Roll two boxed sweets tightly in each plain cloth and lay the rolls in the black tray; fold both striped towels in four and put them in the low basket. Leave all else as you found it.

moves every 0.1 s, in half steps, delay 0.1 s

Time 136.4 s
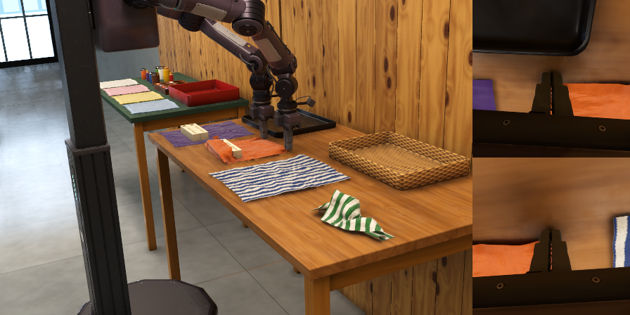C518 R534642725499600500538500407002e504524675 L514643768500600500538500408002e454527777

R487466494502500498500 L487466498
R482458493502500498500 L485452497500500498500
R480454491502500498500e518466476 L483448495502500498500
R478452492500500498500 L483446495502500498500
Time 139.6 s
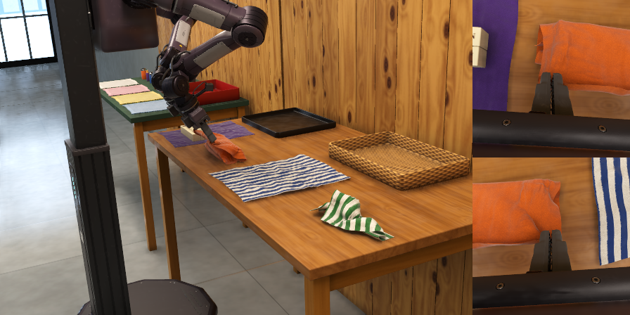C518 R471623698547586520538501408002e504532660 L454624743547586520538501408002e446529792

R487534494504500491500e486520523 L487536494504500489500e491530485
R491520498501500494500e495510519 L491520498
Re501500508
R498500498500500500500 L498498500
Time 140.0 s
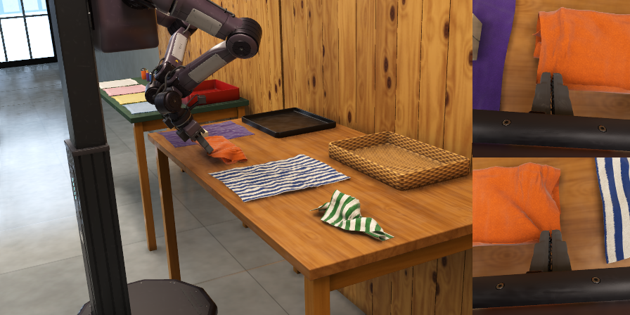C518 R468631697553582523539501408002e500538661 L452631742553582523538501408002e444536789

hold
hold
R498498500
R498500498 L496500499
R493506497 L491506498
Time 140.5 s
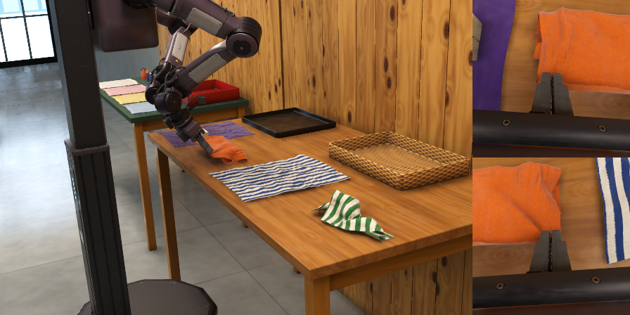C518 R468631697552582523539501408002e500538662 L452631742553582523538501408002e444535788

R491510498 L489510496
R491512496 L491512496
R493514495 L493514497
R496516499 L496516499
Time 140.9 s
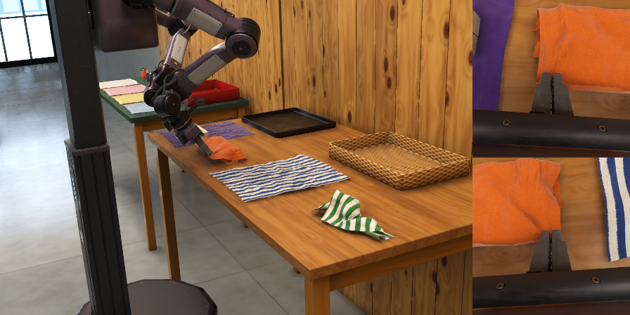C518 R467633697553582523539501408002e499538664 L450633741553582523538501408002e444537787

R500516500 L498516500
R500516500 L500516502
R504516501 L504516501
R509514504 L509514504
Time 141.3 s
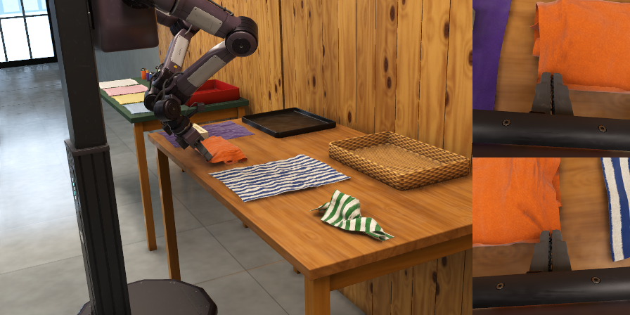C518 R467637696553582523539501408002e498538670 L450637741553582523538501408002e447536783

R511512506e504484522 L511512506
R513510506e509486504 L513510506
R511508504e511488494 L511508504
L504502501
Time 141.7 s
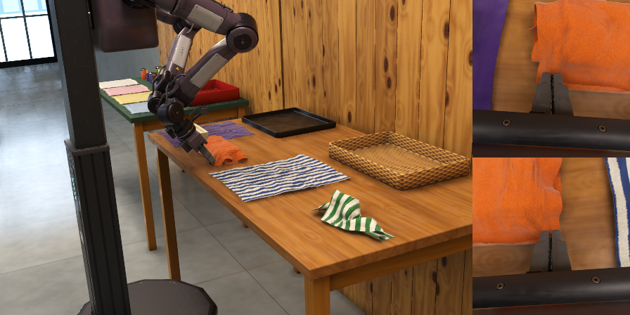C518 R470640698553582523539501408002e499535674 L453640743553582523538501408002e450533780

hold
hold
R498498500
hold
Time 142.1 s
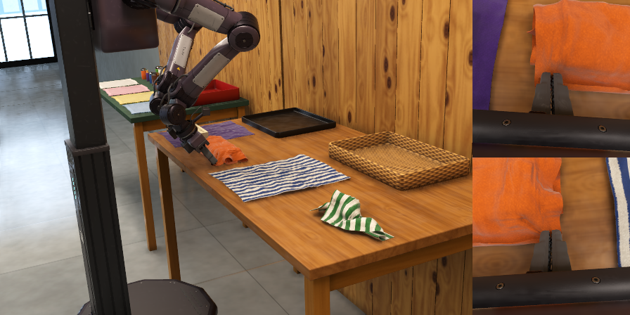C518 R471641698552582523539501408002e500535673 L454641743553582523538501408002e451533779

hold
R500500500
hold
hold
hold
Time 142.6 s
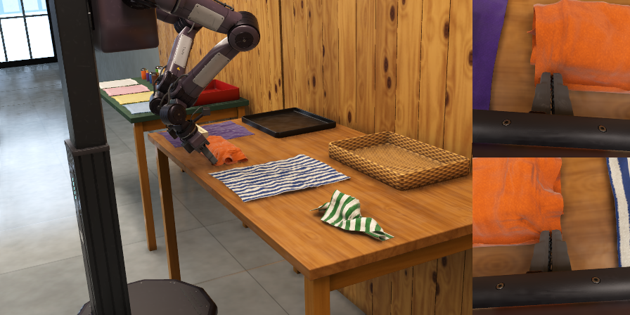C518 R471641698552582523539501408002e500534673 L454641743553582523538501408002e451533779

R498498500500500500514 L498500500500500500514
hold
hold
hold
hold
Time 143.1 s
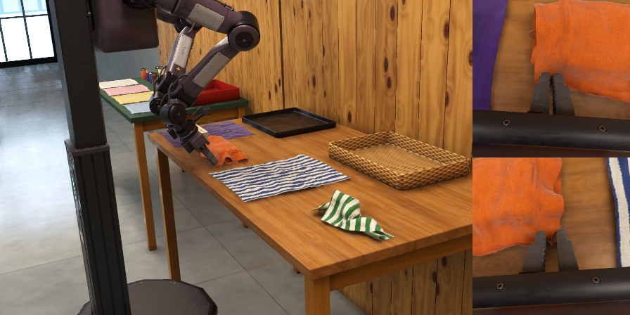C518 R471641698552582523539501408016e500534673 L454641743552582523538501408011e451532779

hold
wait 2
R489494494 L489492496
R482488489 L480488493
R480484489 L479484494
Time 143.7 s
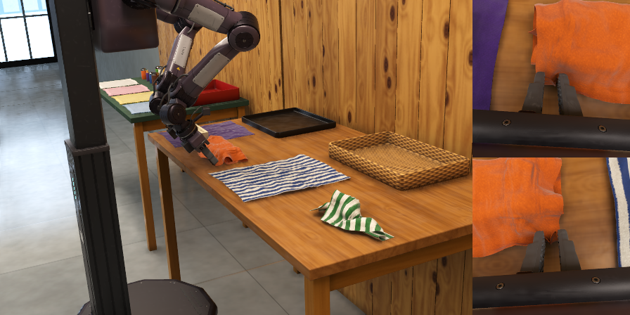C518 R471640698552582523539501408016e500535672 L453640743553582523538501408016e450533780

R484482493 L483482495500500500507
R492482491500500502500 L489480496500496500500
R501480492499500504503 L495480497498492502514
R506476491496500509500 L500478498495488507500
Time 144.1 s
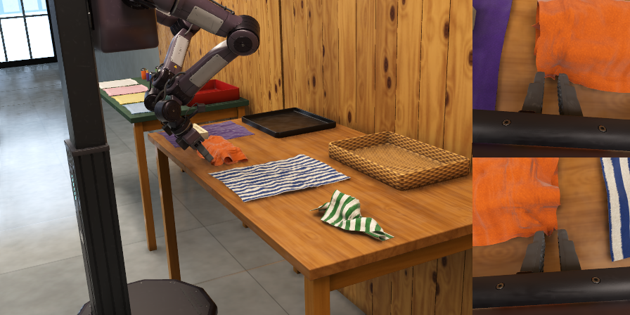C518 R468637696552582523539501408016e500536667 L450637742552582523539501408016e446536785

R508474488494500511504 L503474493494482509510
R511476484494500513500 L504472491494476511500e424554542
R511476482493500516500 L504474489492474512507e394576534
R507480484493500516500e523440490 L503480485489478508500e367582520
